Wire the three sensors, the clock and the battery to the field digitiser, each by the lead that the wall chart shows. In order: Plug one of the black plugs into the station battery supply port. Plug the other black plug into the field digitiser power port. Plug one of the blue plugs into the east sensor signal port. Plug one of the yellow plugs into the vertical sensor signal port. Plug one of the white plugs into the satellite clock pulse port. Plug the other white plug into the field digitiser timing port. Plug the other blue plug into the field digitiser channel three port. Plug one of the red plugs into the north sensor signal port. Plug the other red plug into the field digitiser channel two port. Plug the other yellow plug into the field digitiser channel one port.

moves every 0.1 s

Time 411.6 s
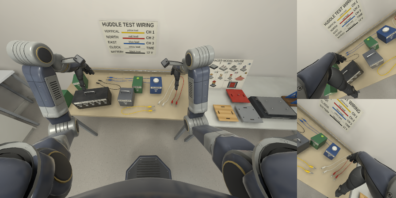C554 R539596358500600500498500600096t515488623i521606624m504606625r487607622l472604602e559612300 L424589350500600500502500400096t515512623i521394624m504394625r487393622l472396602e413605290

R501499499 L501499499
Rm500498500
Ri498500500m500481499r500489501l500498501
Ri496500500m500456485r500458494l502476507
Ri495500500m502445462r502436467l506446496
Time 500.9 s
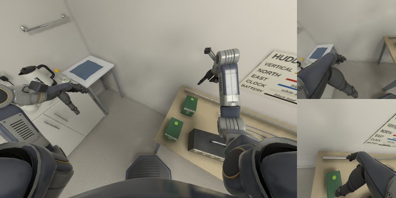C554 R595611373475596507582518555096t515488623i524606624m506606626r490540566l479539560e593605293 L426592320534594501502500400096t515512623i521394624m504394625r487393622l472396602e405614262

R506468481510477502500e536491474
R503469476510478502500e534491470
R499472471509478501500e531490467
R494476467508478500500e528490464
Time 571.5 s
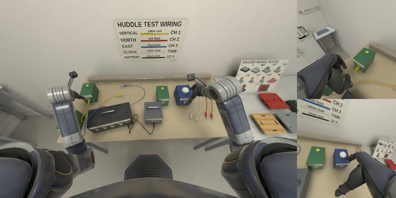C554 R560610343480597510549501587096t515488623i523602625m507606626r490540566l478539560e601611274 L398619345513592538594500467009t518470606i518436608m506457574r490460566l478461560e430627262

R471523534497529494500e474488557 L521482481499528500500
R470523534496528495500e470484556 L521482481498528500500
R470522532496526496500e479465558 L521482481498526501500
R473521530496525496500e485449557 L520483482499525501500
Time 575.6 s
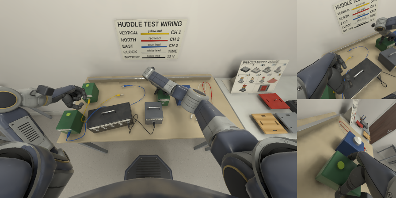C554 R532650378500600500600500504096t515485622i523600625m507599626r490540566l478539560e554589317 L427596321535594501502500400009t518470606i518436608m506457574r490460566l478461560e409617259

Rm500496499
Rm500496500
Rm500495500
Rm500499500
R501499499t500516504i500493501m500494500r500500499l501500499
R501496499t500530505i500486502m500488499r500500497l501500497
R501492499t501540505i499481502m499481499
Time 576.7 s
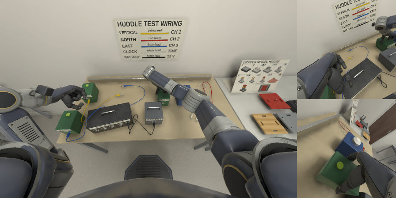C554 R532648377500600499600500504087t516493625i523595626m506595626r490540561l480539555e555588317 L427596320535594501502500400009t518470606i518436608m506457574r490460566l478461560e408617258

R500483499r500500497l500500498
hold
R500484499
Ri499481501r500501498l500501499e500494503
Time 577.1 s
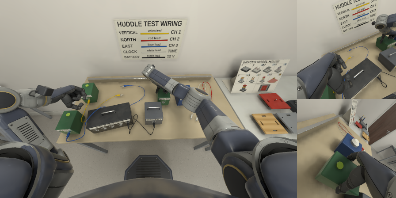C554 R532645377500600499600500504086t516494625i524595625m507595626r490540559l479539553e556587317 L427596320535594501502500400009t518470606i518436608m506457574r490460566l478461560e408617258

hold
hold
Rr499501499l500501499
hold
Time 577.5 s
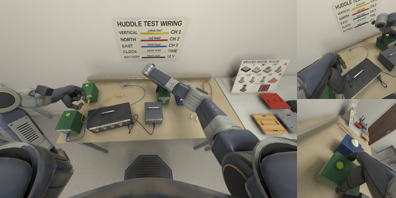C554 R532644377500600499600500504086t516494625i524596625m507595626r490541557l479540552e556587317 L427596320535594501502500400009t518470606i518436608m506457574r490460566l478461560e408617258

R500492497
R499492497r500502499l500501499
R500492497
hold
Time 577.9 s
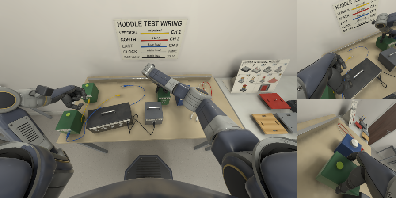C554 R531644377500600499600500504086t516494625i524596625m507595626r490543556l478542551e556587317 L427596320535594501502500400009t518470606i518436608m506457574r490460566l478461560e408617258

hold
hold
R503492498501497500500
R506492497501493500500e511500500
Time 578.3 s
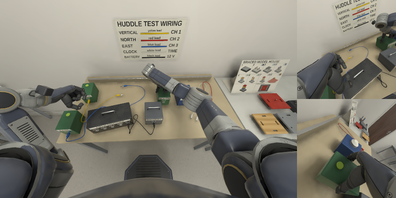C554 R532644377500600499600500505086t516494625i524596625m507595626r490543556l478542551e557587317 L427596320535594501502500400009t518470606i518436608m506457574r490460566l478461560e408617258

R508493496500492500500e514500499
R507493496500491501500e514501498
R507493497501491500500e514501498
R506494497501492500500e513501498
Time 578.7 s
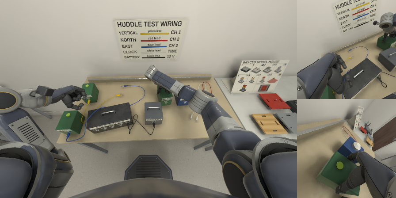C554 R535644376500600500598500519086t516494625i524596625m507595626r490543556l478542551e564590316 L427597320535594501502500400009t518470606i518436608m506457574r490460566l478461560e409617258

R505498497500494500500e509502498
R503500497500495500500e505501499
R502500497e502500499
R501499498e499500500
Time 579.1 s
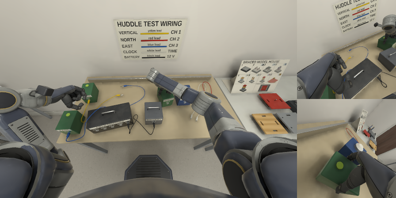C554 R536647376500600500596500527086t516494625i524596625m507595626r490543556l478542551e567591314 L427597320535594501502500400009t518470606i518436608m506457574r490460566l478461560e408617258

R501497498e498499501
R500494498e498498502
Re499497502
hold
R500500498t500527503i499485501m499483498
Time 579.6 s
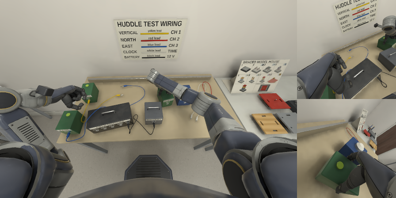C554 R537648376500600500596500527086t516494625i524596625m507595626r490543556l478542551e567592314 L427597320535594501502500400009t518470606i518436608m506457574r490460566l478461560e408617258

Rt500509502i500495501m500494500
R500499498t501499500i500501500m500501500
Rt500499500i500502500m500502500
Rt500499500i500503500m500503500
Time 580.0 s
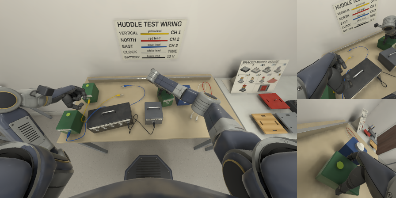C554 R537648377500600500596500526092t516491624i524598625m506597626r490543556l478542551e567592315 L427597320535594501502500400009t518470606i518436608m506457574r490460566l478461560e409617259

Rt501499500i500501501m500503500
Rt500498500i500504500m500508500r500498504l500498504
Rt500498499i500503499l500499503
Rt500498499i500505498m500505499r500498507l501498506
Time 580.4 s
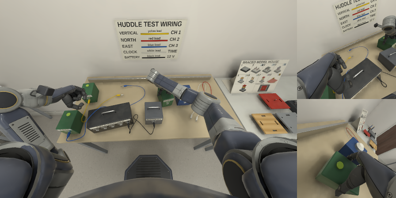C554 R537648377500600500596500526096t516489623i524604625m506604626r490542558l478541552e566592315 L427597321535594501502500400009t518470606i518436608m506457574r490460566l478461560e409617259

Rt500499500r500500504l501499502
Rr500500504l500500502
Ri500503499r500500502l500500502
Rt499500500i500503499r500500502l500500503
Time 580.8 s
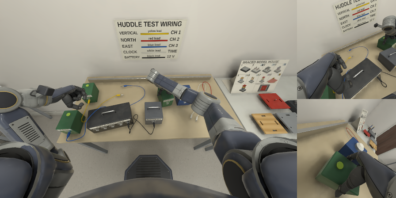C554 R537648377500600500596500526096t515487623i524606624m506607625r490541564l478540556e566592315 L427597321535594501502500400009t518470606i518436608m506457574r490460566l478461560e409617259

Ri500503499r500500502l500500502
Ri500501500l500500502
Ri500498500r500499501l501500501
R501497499i500498501
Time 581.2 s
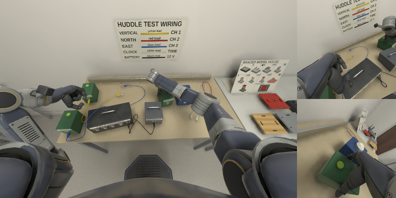C554 R536649377500600500596500527096t515487623i524607624m506607625r490541566l478540559e566592315 L427597320535594501502500400009t518470606i518436608m506457574r490460566l478461560e409617259

R501491499
R501483499
R501472498500499500500e506487505
R503464498501497501500l500499500e511486505
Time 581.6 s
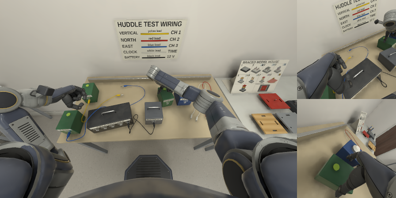C554 R536641376500600500596500527096t515487623i524606624m506607625r490540566l479540559e568589316 L427597320535594501502500400009t518470606i518436608m506457574r490460566l478461560e409617259

R507464496503489501500e524490499
R511469492504481502500e535494493
R511475491504480502500e536496490
R510481492503482502500t500501500
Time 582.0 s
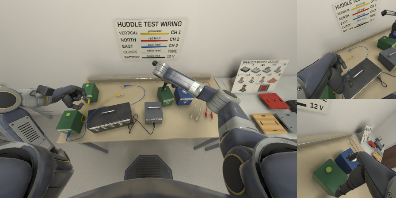C554 R540626374496600506586500552096t515487623i524606624m506607625r490540566l479539559e581585314 L427596320535594501502500400009t518470606i518436608m506457574r490460566l478461560e408617259

R507487495502487501500
R504492496501492501500
R502496498
R501498499500499500500
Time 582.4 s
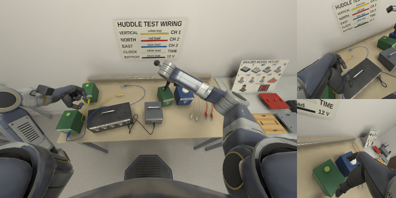C554 R542623373495600507579500561096t515488623i524606624m506607625r490540566l479539559e588585311 L427596321535594501502500400009t518470606i518436608m506457574r490460566l478461560e408617259

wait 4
R501500499
R501501500
hold
hold
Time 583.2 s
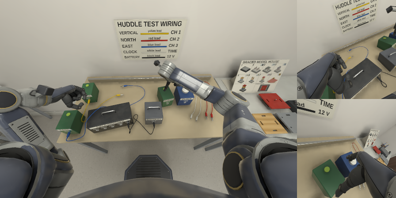C554 R542624373495600506579500561096t515488623i524606624m506607625r490540566l479539559e588585311 L427596321535594501502500400009t518470606i518436608m506457574r490460566l478461560e408617259

R500499499
hold
Rm500499500
Ri497500500m499485500
Ri494500500m498453485
Ri493500499m499444465
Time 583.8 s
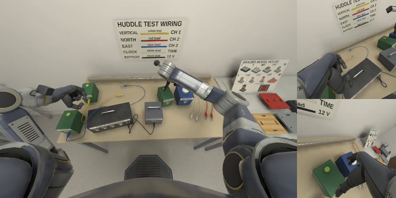C554 R542623373495600506579500561087t515488623i520606624m504574619r490540566l479539559e588585311 L427596321535594501502500400009t518470606i518436608m506457574r490460566l478461560e408617259

Ri494500499m501457453
Ri497500500m502482464
Rm501495482
hold
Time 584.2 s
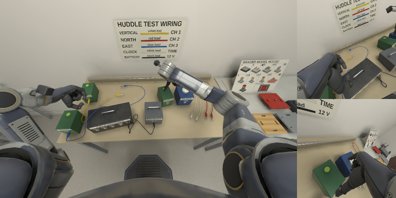C554 R542623373495600507579500561071t515489623i515606624m506544575r490540566l479539559e588585311 L427596321535594501502500400009t518470606i518436608m506457574r490460566l478461560e408617259

hold
R504500496501496501500t500511502i499492502
R509502493501491501500t500515502i499489502
R515504490502486501500t500513501i500488501
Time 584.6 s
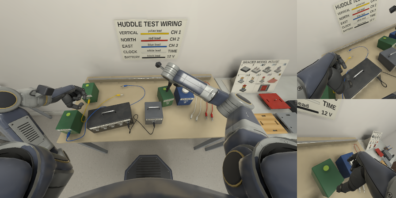C554 R544624372493600507573500568055t515500625i515597626m506544575r490540566l479539559e592586308 L427596320535594501502500400009t518470606i518436608m506457574r490460566l478461560e409617259

R519505488502481502500t500502501i500495501m500500499e534505472
R522506485502477503500t501512501i501485501m500500497r500501498l500501498e539504463
R524506483502474503500t500500499i500499500m500500499r500500501l500501500e540505454
R525506482502473504500t501512499i501489500m500500499r500500499l500500499e537505448
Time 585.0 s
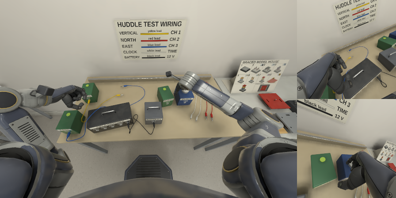C554 R552627366488599507549500587042t515508626i515585627m506544573r490540565l479539558e608589292 L427597321535594501502500400009t518470606i518436608m506457574r490460566l478461560e408617259

R525507482501473504500t501521497i501480498m500500497r500500497l500500498e532502447
R525507483501472504500t500501500i500500499m500500501r500500501l500500501e527497450
R525507483501472504500t499489500i499511499m500500502r500500502e522492455
R525507483500472504500t499483500r500500502l500500502
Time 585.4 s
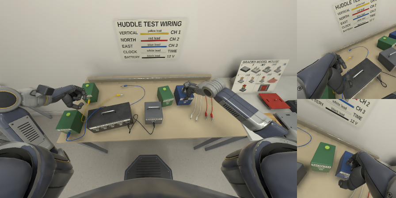C554 R564631358480598500502500600041t515509625i515587626m506544574r490540566l478539559e621587270 L427596321535594501502500400009t518470606i518436608m506457574r490460566l478461560e408617259

R525507483499472504500
R525507483499473503500
R525507484500473503500l501500500
R525507484499472504500
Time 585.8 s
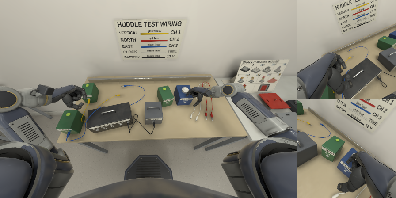C554 R576634350477597490462501592049t515503624i515590625m506544574r490540566l479539559e624584259 L427596321535594501502500400009t518470606i518436608m506457574r490460566l478461560e408617259

R524506483498472504500
R523506483498472503500
R522508483498471503500
R522514483498472503500
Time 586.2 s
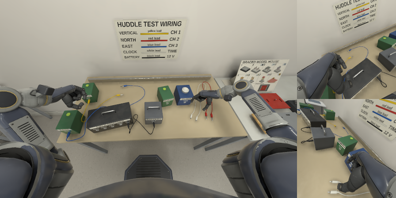C554 R585637344478595478430500572049t515503624i515590625m506544574r490540566l479539559e623587261 L427596321535594501502500400009t518470606i518436608m506457574r490460566l478461560e408617259

R521521484498474502500e496499522
R515529488498482501500e494503520
R508533494499490500500e492508515
R503528497e493509510
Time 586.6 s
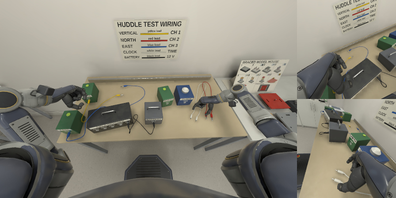C554 R592651338483594470413499549049t515503624i515590625m506544574r490540566l479539559e620589269 L427597321535594501502500400009t518470606i518436608m506457574r490460566l478461560e408617259

R500518498e496506505
R499508498
R499502499500500500500
hold
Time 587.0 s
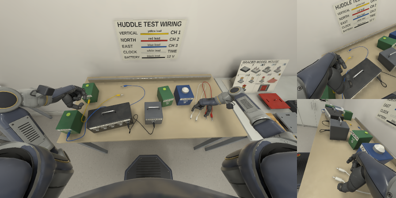C554 R592655338483594470413500549049t515503624i515590625m506544574r490540566l479539559e619590270 L427596321535594501502500400009t518470606i518436608m506457574r490460566l478461560e408617259

hold
R500499499
hold
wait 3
R493504501500499501500
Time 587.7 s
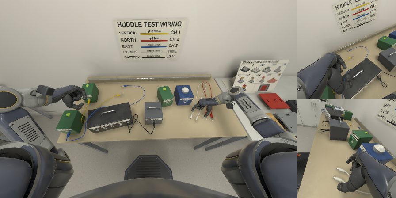C554 R592655338483594470413500548049t515503624i515590625m506544574r490540566l479539559e619590270 L427596321535594501502500400009t518470606i518436608m506457574r490460566l478461560e408617259

R487510503501499501500
R482515505502499502500
R480517506502498503500
R481517506502498503500
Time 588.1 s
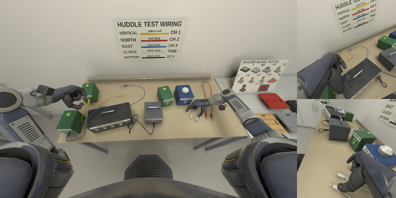C554 R584662341480594472411495546049t515503624i515590625m506544574r490540566l479539559e616595273 L427596321535594501502500400009t518470606i518436608m506457574r490460566l478461560e408617259

R484516504501498502500
R490514502501499501500
R497512500
R503509498
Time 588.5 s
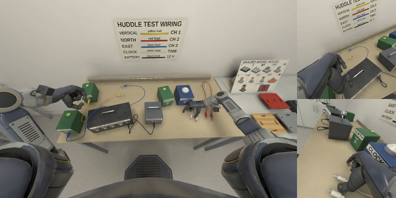C554 R581668342479594472411493545049t515503624i515590625m506544574r490540566l479539559e612598275 L427596321535594501502500400009t518470606i518436608m506457574r490460566l478461560e408617259

R506507496
R508503494
R510502493e503497498
R511502493
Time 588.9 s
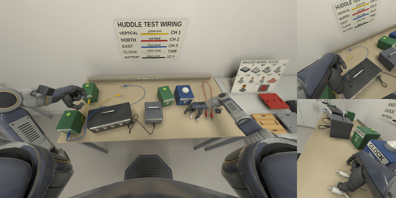C554 R584669341479594472411494545047t516505624i515590625m506544574r490540566l479539559e613598275 L427597321535594501502500400009t518470606i518436608m506457574r490460566l478461560e409617259

R511501494
R507501496t498497500
Rt498496500
R501501498
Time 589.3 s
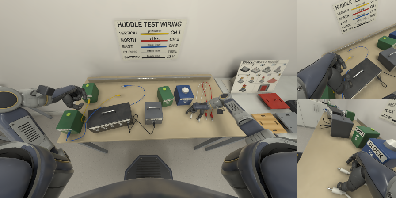C554 R586669340479594472411494545047t516505625i515590625m506544574r490540566l479539559e613598274 L427597321535594501502500400009t518470606i518436608m506457574r490460566l478461560e409617259

hold
Rt497496500
Rt497496499
Rt498497499i500499499
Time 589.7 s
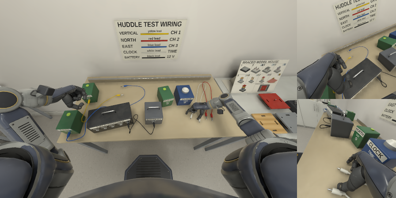C554 R586669339479594472411494545049t516503625i515590625m506544574r490540566l479539559e613598274 L427597321535594501502500400009t518470606i518436608m506457574r490460566l478461560e409617259

Rt499504495i500491487
R500501499500500500500t500511487i501488482
R499501499499500499500t500513484i501490485
R498500499t501510486i502491493
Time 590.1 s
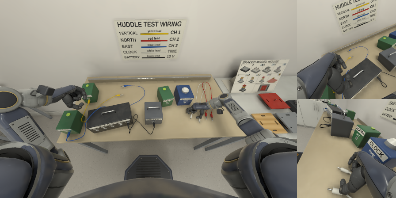C554 R586670339480594471411495545032t516514613i516578609m506544574r490540566l479539559e613598274 L427597321535594501502500400009t518470606i518436608m506457574r490460566l478461560e408617259

R498499499500500499500t501511493i501490499
R498499499500500498500
Rt501508500i501495500
R499500500499500499500t500500499i500498499
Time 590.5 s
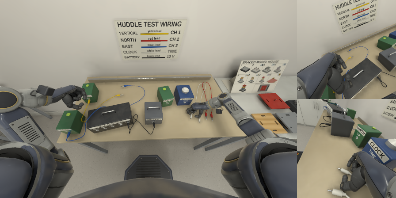C554 R586670339482594471411497545016t517525607i517568608m506544574r490540566l479539559e613598274 L427597321535594501502500400009t518470606i518436608m506457574r490460566l478461560e408617259

R499500500499500499500t499495500i500499500
R499499499499500498500t500501500i500498500
R499499499
R499500499500500499500
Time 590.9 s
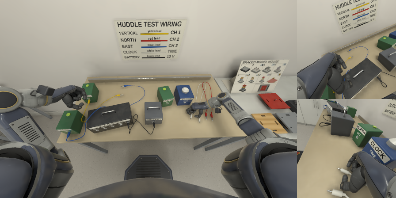C554 R585670339484594470411499545015t517525607i517566608m506544574r490540566l479539559e613597274 L427597321535594501502500400009t518470606i518436608m506457574r490460566l478461560e408617259

R499502499500500499500t501503500
R499506499t501506498i501493497m500500499r500500499l500500499
R499508499t500501500i500499500m500500501r500500501l500499500
R499508500i500501500m500500501r500500501
